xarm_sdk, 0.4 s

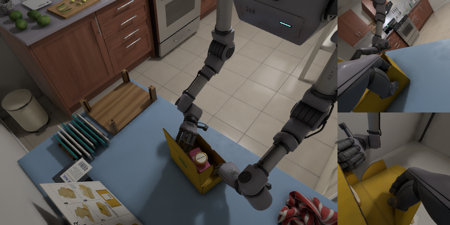R 411 -26 124, 85 37 -38, 20 44 88, 13, tips 15 33 125, 22 61 125, 5 61 126, -12 61 121, -31 62 110. L 335 133 40, 4 -30 -95, 32 91 -28, 2, tips 17 -43 120, 22 -61 126, 5 -58 125, -12 -56 122, -30 -56 109. Base. Camera 730 317 963, -38 -51 -78, -76 65 -6
right.set_servo_cartesian([411.4, -26.2, 123.7, 113.5, 17.4, 121.0])
right.set_gripper_position(112)
right.move_thumb(14.6, 32.8, 124.5)
right.move_index(21.6, 60.5, 125.3)
right.move_middle(5.0, 60.5, 125.7)
right.move_ring(-12.0, 60.5, 121.4)
right.move_little(-31.2, 62.1, 109.7)
left.set_servo_cartesian([334.8, 133.4, 39.9, -163.8, 7.5, 162.8])
left.set_gripper_position(17)
left.move_thumb(17.3, -42.5, 120.1)
left.move_index(21.7, -60.9, 125.6)
left.move_middle(5.0, -58.1, 125.1)
left.move_ring(-11.5, -55.8, 121.6)
left.move_little(-29.9, -55.6, 109.5)
base.move(0.0, 0.0, 0.0)

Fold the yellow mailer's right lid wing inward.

right.set_servo_cartesian([405.7, -34.2, 126.9, 113.6, 17.3, 123.3])
right.set_gripper_position(117)
right.move_thumb(14.6, 32.7, 124.6)
right.move_index(21.8, 60.6, 125.4)
right.move_middle(5.0, 60.9, 124.9)
right.move_ring(-12.0, 63.6, 122.4)
right.move_little(-31.4, 62.5, 109.7)
left.set_servo_cartesian([331.7, 132.5, 30.8, -163.9, 7.0, 163.1])
left.set_gripper_position(0)
left.move_thumb(18.3, -53.6, 116.1)
left.move_index(20.7, -50.9, 122.6)
left.move_middle(5.0, -53.1, 123.1)
left.move_ring(-11.5, -53.8, 120.6)
left.move_little(-29.9, -54.6, 109.5)
